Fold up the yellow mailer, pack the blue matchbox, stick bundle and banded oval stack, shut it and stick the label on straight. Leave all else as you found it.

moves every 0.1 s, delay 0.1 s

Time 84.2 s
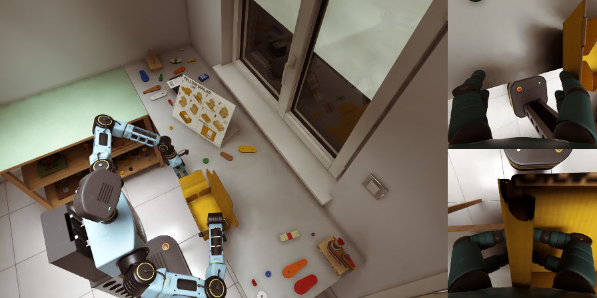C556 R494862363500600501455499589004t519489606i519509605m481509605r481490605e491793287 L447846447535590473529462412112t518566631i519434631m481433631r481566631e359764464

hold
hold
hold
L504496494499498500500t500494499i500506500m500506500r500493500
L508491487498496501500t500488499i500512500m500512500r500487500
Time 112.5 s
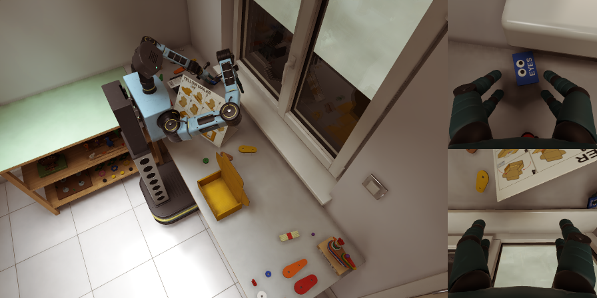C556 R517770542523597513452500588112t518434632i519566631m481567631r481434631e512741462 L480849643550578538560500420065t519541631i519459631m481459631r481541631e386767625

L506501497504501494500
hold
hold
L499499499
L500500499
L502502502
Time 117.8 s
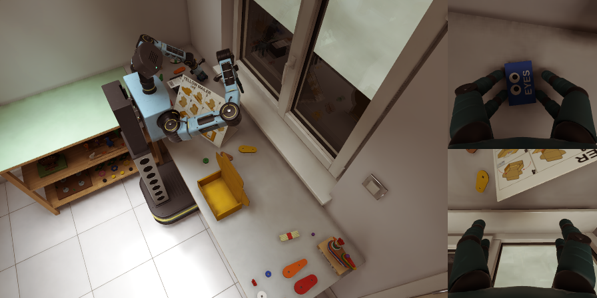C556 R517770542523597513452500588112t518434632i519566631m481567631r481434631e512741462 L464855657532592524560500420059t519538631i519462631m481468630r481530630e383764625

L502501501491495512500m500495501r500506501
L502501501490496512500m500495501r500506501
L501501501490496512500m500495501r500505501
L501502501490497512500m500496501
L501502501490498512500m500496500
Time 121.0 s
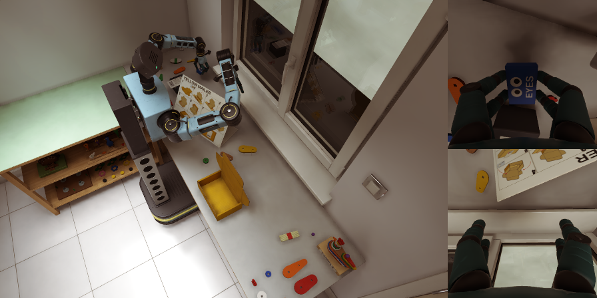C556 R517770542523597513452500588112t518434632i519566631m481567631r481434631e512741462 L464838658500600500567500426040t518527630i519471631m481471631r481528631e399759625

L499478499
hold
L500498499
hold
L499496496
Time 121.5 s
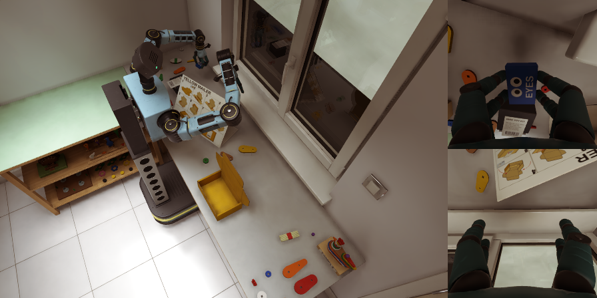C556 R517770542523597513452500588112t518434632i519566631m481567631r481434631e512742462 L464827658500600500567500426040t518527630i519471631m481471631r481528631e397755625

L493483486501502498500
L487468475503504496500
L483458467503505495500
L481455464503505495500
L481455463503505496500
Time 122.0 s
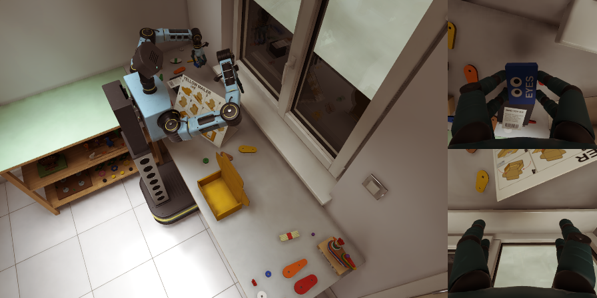C556 R517770542523597513452500588112t518434632i519566631m481567631r481434631e512742462 L462820653503600502565500424040t518527630i519471631m481471631r481528631e387753625

L482455463503505496500
L482455463503505496500
L482454464502505496500
L481454464502505496500
L481455463502506496500
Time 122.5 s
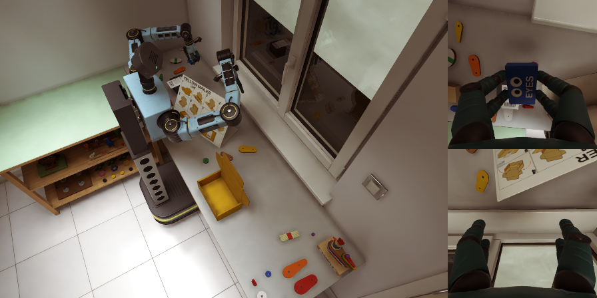C556 R517770542523597513452500588112t518434632i519566631m481567631r481434631e512742462 L453798636512599508558499419040t518527630i519471631m481471631r481528631e370753623

L481455463503506497500
L481455463503505497500
L482455464503505496500
L483458466502505496500
L487471476
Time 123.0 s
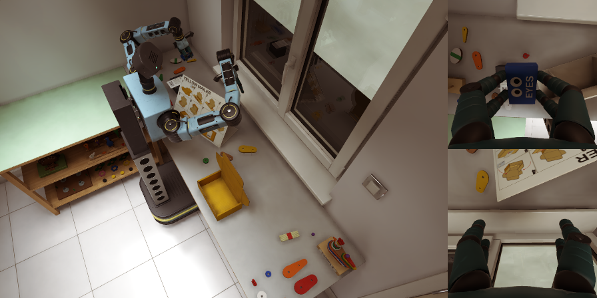C556 R517770542523597513452500588112t518434632i519566631m481567631r481434631e512742462 L445778620520597512552500414040t518527630i519471631m481471631r481528631e363754621

L493485487
L498495496500501501500
hold
L500499499500500500500
hold
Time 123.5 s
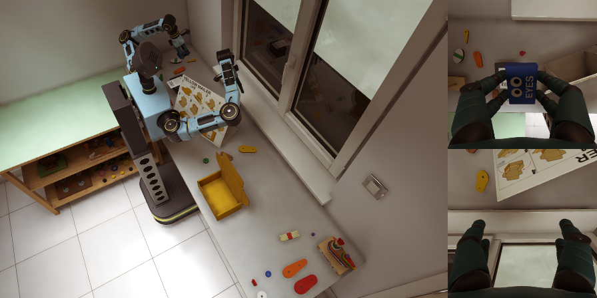C556 R517770542523597513452500588112t518434632i519566631m481567631r481434631e512742462 L442771615522597513549500413040t518527630i519471631m481471631r481528631e363753620

B498497500
B495490501
B492483503
B489476504
B486470504
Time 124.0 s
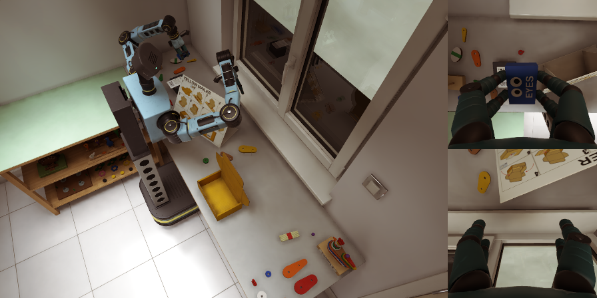C556 R517770539523597512451500587112t518434632i519566631m481567631r481434631e512742458 L441771611522597512549500413040t518527630i519471631m481471631r481528631e362753616

B483463505
B480458506
B477453507
B475448507
B474444508
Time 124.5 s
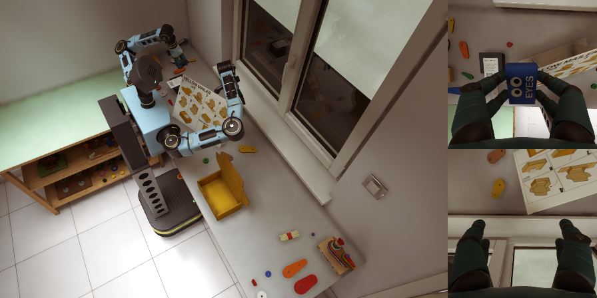C556 R518770518522597513450500586112t518434632i519566631m481567631r481434631e514742438 L441771589522597513551500414040t518527630i519471631m481471631r481528631e362753592

L500499497 B472441509
B471438509
B470436509
B470435509
B469435509
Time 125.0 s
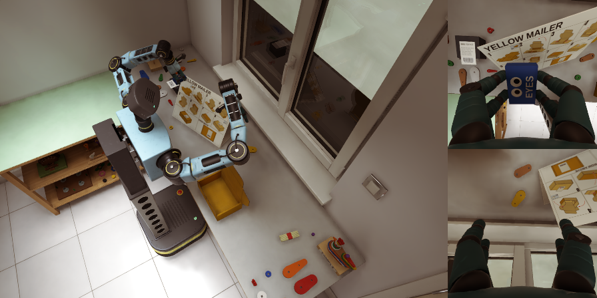C556 R520770486522597514447500585112t518434632i519566631m481567631r481434631e519742406 L440771554522597514554500416040t518527630i519471631m481471631r481528631e361753555

B470435510
B470436510
B471439509
B472442508
B474445508
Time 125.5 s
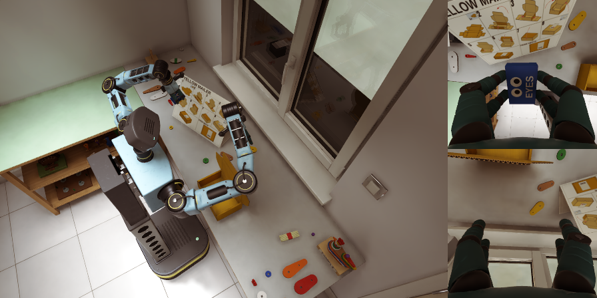C556 R523770451522597515444500583112t518434632i519566631m481567631r481434631e525742372 L441771517521597515557500418040t518527630i519471631m481471631r481528631e362753516

B476449507
B478453506
B481459506
B483465506
B486471504
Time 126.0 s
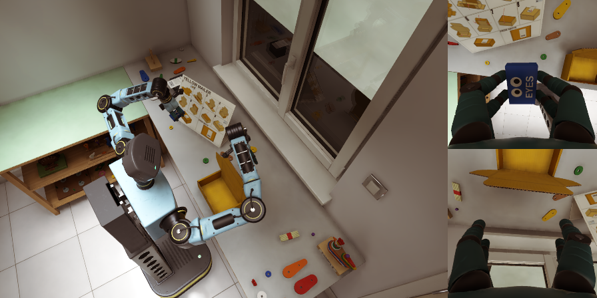C556 R527770425521597515442500581112t518434632i519566631m481567631r481434631e530742346 L443771488521597515559500419040t518527630i519471631m481471631r481528631e364753485

B489477503
B493484502
B496492501
hold
Lt500488498i499521494m499521494r499481495
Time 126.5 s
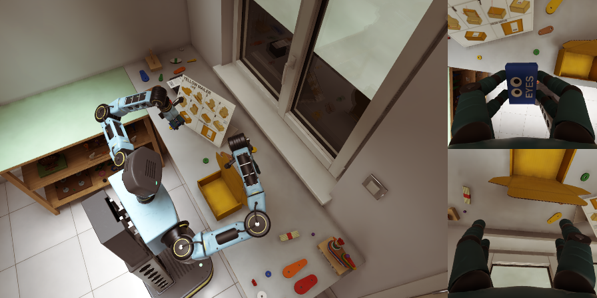C556 R529770414521597516441500581112t518434632i519566631m481567631r481434631e533742335 L444771476521597516560500420040t518527630i519471631m481471631r481528631e365753473

hold
hold
hold
hold
hold
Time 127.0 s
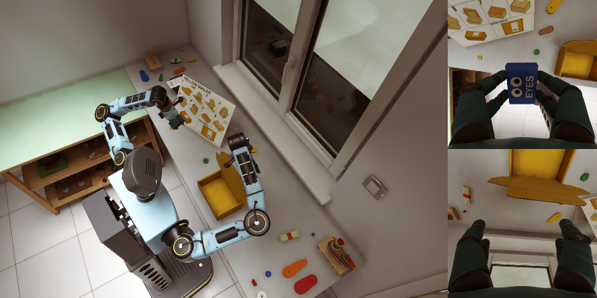C556 R528770415521597515441500581112t518434632i519566631m481567631r481434631e533742335 L444771477521597515560500420040t518527631i519471631m481471631r481528631e365753473

hold
hold
hold
hold
R513512486499503502500t500511500i500489500m500489500r500511500 L510513484499501502500
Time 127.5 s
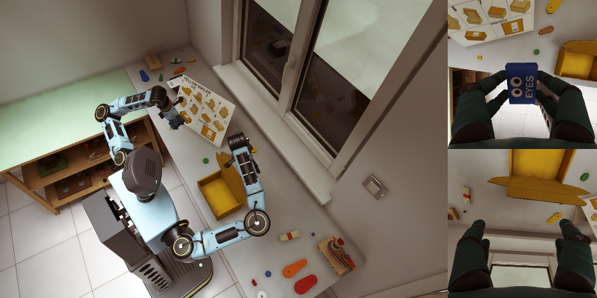C556 R528770415521597515441500581112t518434632i519566631m481567631r481434631e533742335 L444771477521597515560500420040t518527631i519471631m481471631r481528631e365753473

R527525473499505503500t500512500i500488500m500488500r500512500 L521526471498502503500
R538535464498507504500t500510499i500489499m500489499 L529536460498503504500
R541537461498508504500t500509499i500490499m500490499r500510499 L531537458497503504500
R539537462498508505500t500510500i500489500m500489500r500510500 L530538458497503504500
R537536463498508505500t500511500i500488500m500488500r500511500 L528538459497503504500
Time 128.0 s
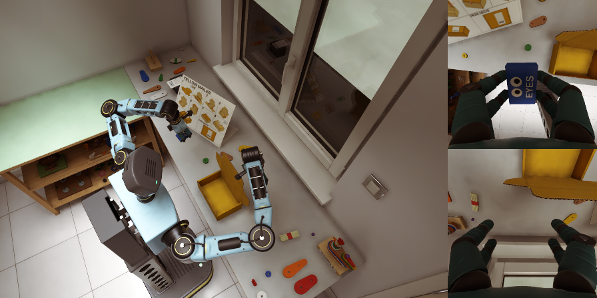C556 R541782403517598512448499585087t518449631i519552631m481552631r481448631e536748324 L454783464516598512557501418040t518527631i519471631m481471631r481528631e372750476

R537536463497508504500t500511500i500488500m500488500r500511500e501515467 L528538458497503504500e546486510
R538536463497508504500t500511500i500488500m500488500r500511500e499512469 L529538458496503503500
R539536462497508504500t500505500i500495500m500495500r500511500 L530538458496503503500
R538536462498507504500t500505500i500495500m500495500r500504500 L530539459496503503500
R538536463498507504500t500503500i500496500m500496500r500504500 L529538459497503503500
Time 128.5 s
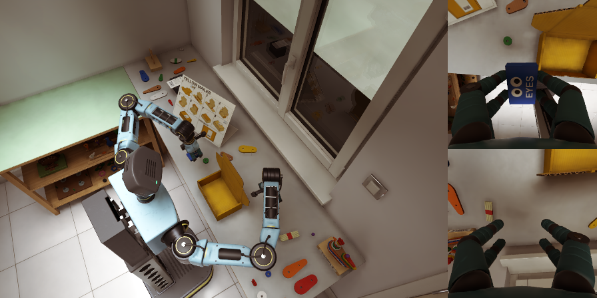C556 R558799386511599507459498591058t518463631i519537631m481538631r481463632e537756309 L467801446509599507553501416040t518527631i519471631m481471631r481528631e393745480

R538536463498508504500t500504499i500493499m500493499r500505499 L529538459497503503500
R538536463497508504500t500502500i500498500m500498500r500502500 L529538459497503503500
R538536463498508504500t500506499i500493499m500493499r500508499 L529539459497503503500e559510486
R537536464498508504500t500499500i500501500m500501500r500499500 L529539459496503503500
R536537465498507503500t500499500r500499500 L527536461497503503500
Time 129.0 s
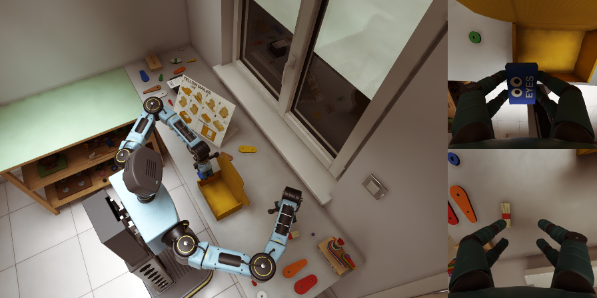C556 R576816369504600503470498595046t518469631i519531631m481531631r481469631e535762302 L480818428502600503550501413040t518527631i519471631m481471631r481528631e420747477

R530541471498506502500 L518525473
R523546478498505501500 L508512487
R512552487 L501503497499500499500
R504553495e500516511
R500539499500500499500
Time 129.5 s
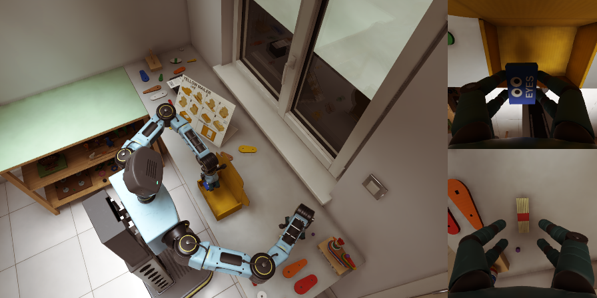C556 R587837358500600500478500597050t518467631i519533631m481533631r481467631e535768303 L486827419500600501548501412040t518527631i519471631m481471631r481528631e434751471

R499519501
hold
Lt501487497i499520495m499521494r499481495
Li499520495m499521494r499481495
R498499501500500500500 Li499521495m499521494r499481495
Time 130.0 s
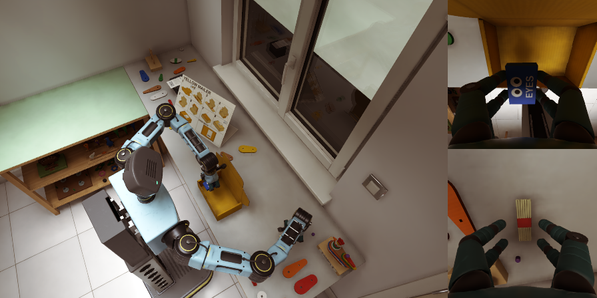C556 R587844358500600500478500597050t518467631i519533631m481533631r481467631e535771305 L486827419500600500548500412040t519527631i519471631m481472631r481528631e434752471

Li499521495m499520494r499481495
L499500501t500488497i499521494m499520494r499481495
L498500502i499521494m499520494r499481495
Li499521494m499520494r499481495
Li499521494m499520494r499481495
hold
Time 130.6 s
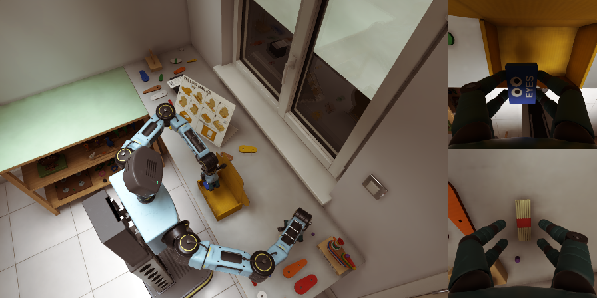C556 R587845358500600500478500597050t518467631i519533631m481533631r481467631e535771305 L486827419500600500548500412040t519527631i519471631m481472631r481528631e434752471

hold
L503518503
L507537505
R499499500 L506549505
L504549503
L500545501
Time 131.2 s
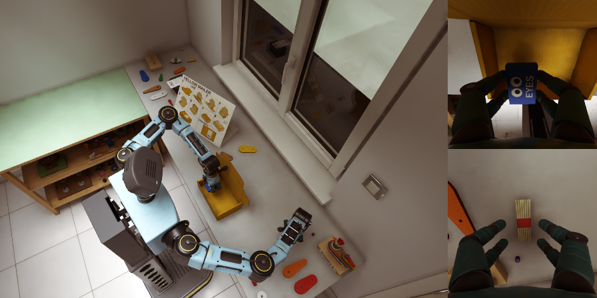C556 R587844358500600500478500597050t518467631i519533631m481533631r481467631e535771305 L488837420499600500548500412040t519527631i519471631m481472631r481528631e436757470

L498541500
L498534500
L498526500
L499515500
hold
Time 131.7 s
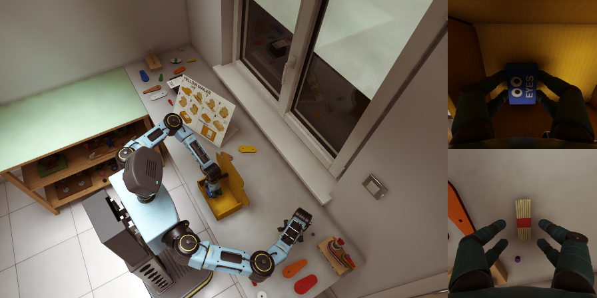C556 R587844358500600500478500597050t518467631i519533631m481533631r481467631e535771305 L489854421499600500548501412040t519527631i519471631m481472631r481528631e439766468

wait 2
Lt500491498i499516496m499515496r499485496
Lt500497499i500505499m500505499r500495499
Lt500501500i500499500m500499500r500501500
Lt500503500i500497500m500497500r500503500
Lt500505500i500495500m500495500r500505500
Lt500509500i500492500m500491500r500508500
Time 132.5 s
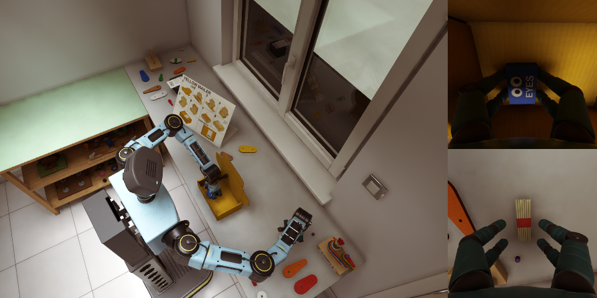C556 R587844358500600500478500597050t518467631i519533631m481533631r481467631e535771305 L489856421500600500548500412045t519530631i519468631m481469631r481531631e439767468

Lt500507500i500495500m500494500r500506500
hold
hold
hold
L499480500e498487503
L499461500e496478505
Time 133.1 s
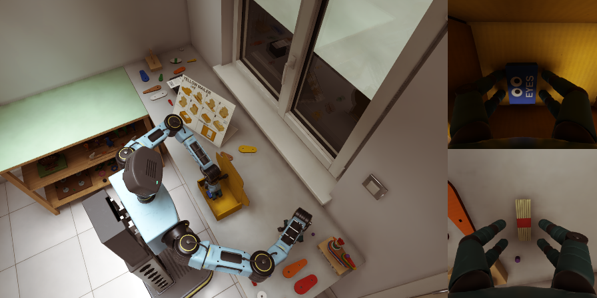C556 R587844358500600500478500597050t518467631i519533631m481533631r481467631e535771305 L489856421500600500548500412058t519537631i519463631m481463631r481537631e439767468

L498447500e494471507
L496445499
L493445497
L491449495
L492465496
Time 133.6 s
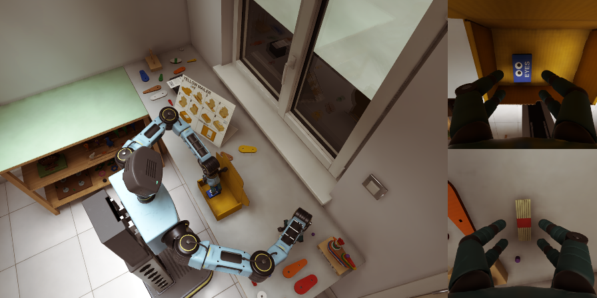C556 R587844358500600500478500597050t518467631i519533631m481533631r481467631e535771305 L488836420501600500548500412058t519537631i519463631m481463631r481537631e435756471

hold
hold
hold
hold
R499514501500498500500
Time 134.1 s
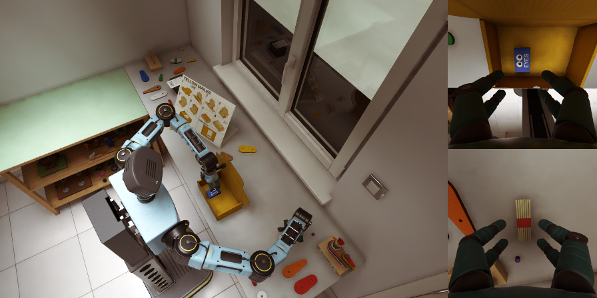C556 R587845358500600500478500597050t518467631i519533631m481533631r481467631e535771305 L486827419500600500548500412058t519537631i519463631m481463631r481537631e434752471

R499528501500497500500
R499535501500497500500
R499529501
R498517500
R498507500
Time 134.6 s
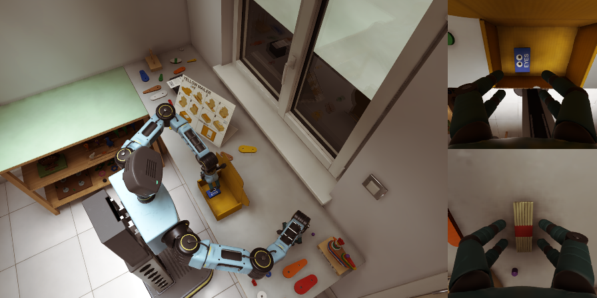C556 R587854359499600500475500597050t518467631i519533631m481533631r481467631e535776309 L486827419500600500548500412058t519537631i519463631m481463631r481537631e434752471

L498499500
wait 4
R499498501
hold
hold
hold
Rt500505500i500495500m500495500r500505500
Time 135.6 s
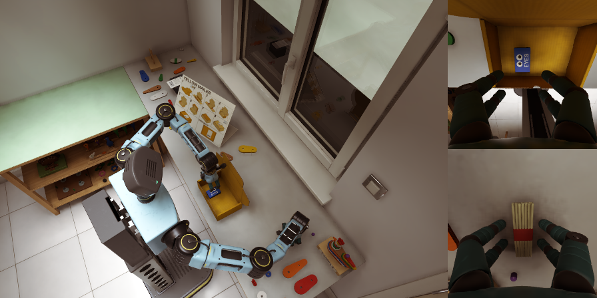C556 R587857359500600500475500597050t518467631i519533631m481533631r481467631e534776309 L486827419500600500548500412058t519537631i519463631m481463631r481537631e434752471

hold
Rt500505500r500505500
Rt500505500i500495500m500495500r500505500
Rt500505500i500496500m500495500r500505500
Rt500505500i500496500r500505500
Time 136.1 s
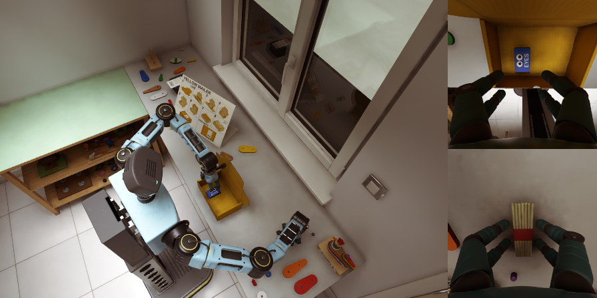C556 R587857359500600500475500597038t518474631i519528631m481528631r481472631e534776309 L486827419500600500548500412058t519537631i519463631m481463631r481537631e434752471

Rt500505500i500496500m500495500r500505500
Rt500505500i500496500m500495500r500505500
Rt500505500i500496500r500505500
Rt500499500i500501500m500501500r500505500
Rt500503499i500495499m500495499r500505499
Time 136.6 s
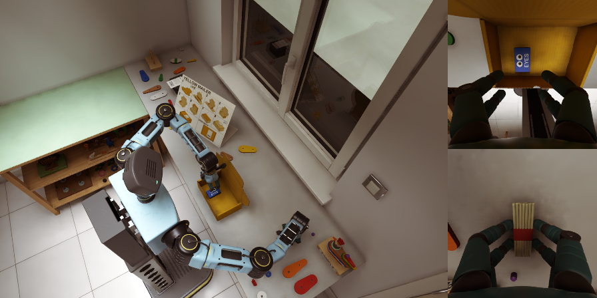C556 R587857359500600500475500597028t518479631i519524631m481523631r481478631e534776309 L486827419500600500548500412058t519537631i519463631m481463631r481537631e434752471

Rt500508497i500487496m500487496r500512496
Rt500513495i500480493m500479493r500519492
Rt500513495i500480493r500520492
Rt500512496r500519492
Rm500480493
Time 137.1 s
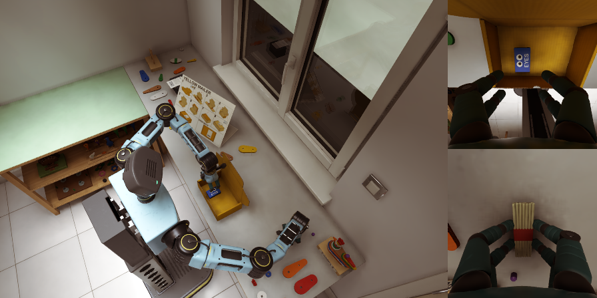C556 R587857359500600500475500597025t518481630i519523631m481522631r481481631e534776309 L486827419500600500548500412058t519537631i519463631m481463631r481537631e434752471

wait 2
R498484500
R498468500
R499452500
R499443500
R499438500
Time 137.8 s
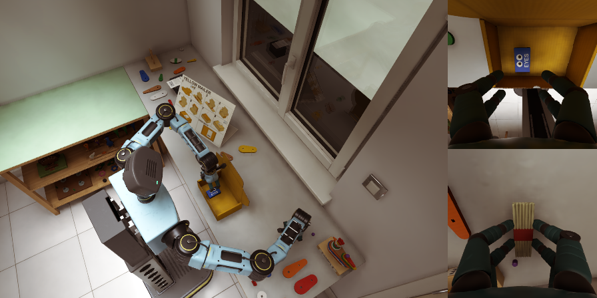C556 R587845359500600500475500597025t518481630i519523631m481522631r481481631e535773306 L486827419500600500548500412058t519537631i519463631m481463631r481537631e434752471

R498440501e501477493
R498458500
hold
hold
hold
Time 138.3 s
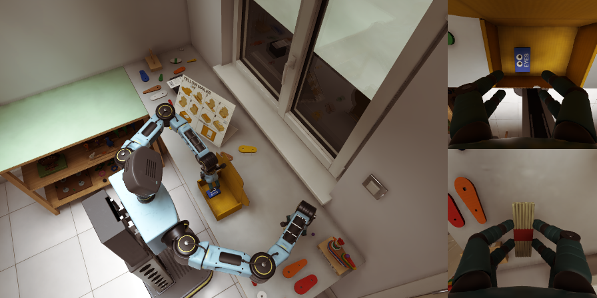C556 R587827359500600500475500597025t518481630i519523631m481522631r481481631e535765302 L486827419500600500548500412058t519537631i519463631m481463631r481537631e434752471

hold
R476498501500499500500 L486497518500501500500t499506500i500494500m500494500r500506500
R453498502500498500500 L474495536500503500500t499508500i500492500m500492500r500508500
R437498502500497500500 L464493548500503500500
R433498502500497500500 L461493550500503500500t500503500e441496519
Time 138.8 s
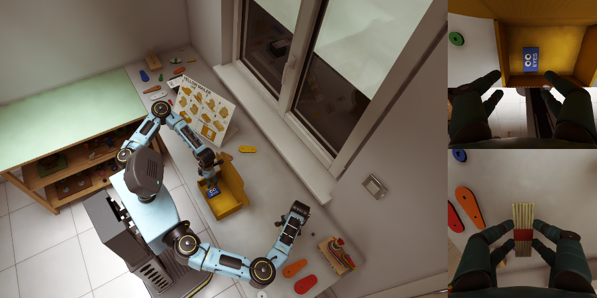C556 R578827359500600500473500596025t518481630i519523631m481522631r481481631e534765298 L481826427500600500546500411069t518543631i519458631m481458631r481542631e427751475

R433499502500497501500 L462493551500503500500
R434500502500497501500 L464493551500504501500
R434500502500496501500 L464493551501504501500
R434500502 L463493551501503501500
R435499504500497502500 L462493551501503501500
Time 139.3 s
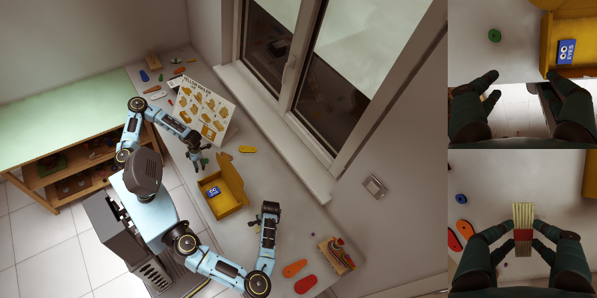C556 R549827361501600500468500595025t518481630i519523631m481522631r481481631e530765287 L465823450501600500541499409073t518545631i519455631m481455631r481545631e399752481

R437499507500497502500e501500502 L462494551501503501500
R441500512500496501500e506500513 L463494551501504501500
R445500518500496501500 L464494551501504501500
R450500526500496501500 L464493551500503501500
R454500532500496501500 L463493551500503501500
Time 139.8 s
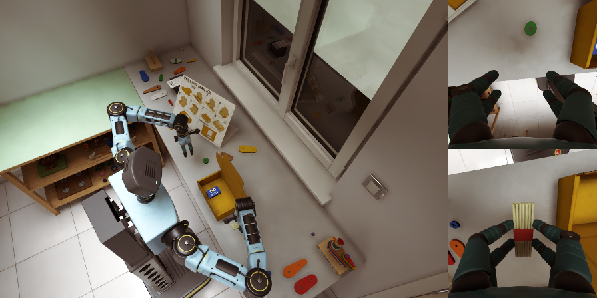C556 R525827365501600500464500593025t518481630i519523631m481522631r481481631e531765289 L451820471501600500537500407074t518545631i519455631m481455631r481545631e375756477

R459500540500495501500 L463493551501503501500
R464499546500495501500 L463493551501503501500
R468499552500495501500 L463493551501503501500
R471499556501495501500 L463493551501504501500
R472500557501495500500 L463493551501504501500
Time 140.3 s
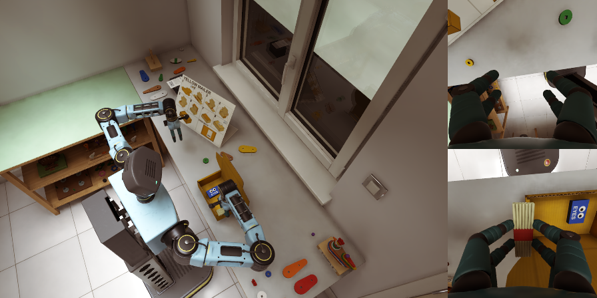C556 R506827386500600499457501590025t518481630i519523631m481522631r481481631e536769313 L433817496501600499532499405074t518545631i519455631m481455631r481545631e362760471

R474500554501496500500 L463493551501503501500
R482499537501497500500e491500542 L463493550501503501500
R491499518 L463492550501503500500
L464492549501504500500
L464491549502503501500
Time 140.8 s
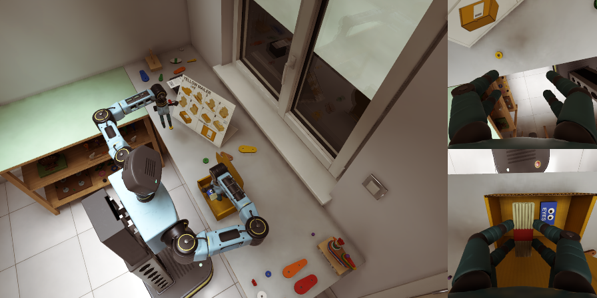C556 R497827404500600499452501588025t518481630i519523631m481522631r481481631e534771337 L417814520501600499527499404074t518545631i519455631m481455631r481545631e359760469

L464492550502503501500
R500500499501500500500 L464493551501503501500
L464493551501504501500
Re501500500 L466492547e530489515
L477494531502502501500
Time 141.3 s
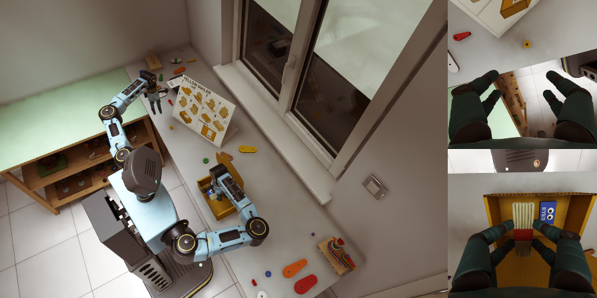C556 R498827404500600500452500588025t518481630i519523631m481522631r481481631e534771336 L401811543501600498522498402074t518545631i519455631m481455631r481545631e366758474

L488494515
R500499498
hold
hold
hold
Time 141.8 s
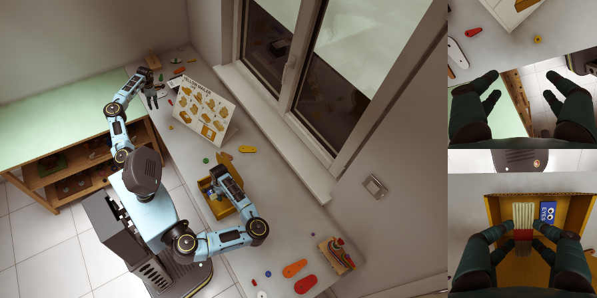C556 R498827404500600500452500588025t518481630i519523631m481522631r481481631e534771336 L397810549500600500521500402074t518545631i519455631m481455631r481545631e372756476

hold
R501500498 L500499498
L501499497
R501500498t500510497m500479492r500518493
hold
hold
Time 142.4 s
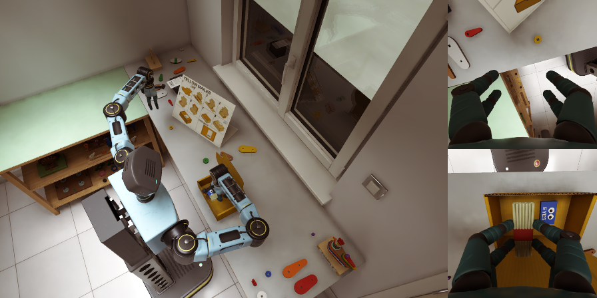C556 R498827404500600500452500588025t518481630i519522631m481522631r481481631e534771336 L397810549500600500521500402074t518545631i519455631m481455631r481545631e371756476

R504518501
R508537503
R508549503
R505549501
R502545499
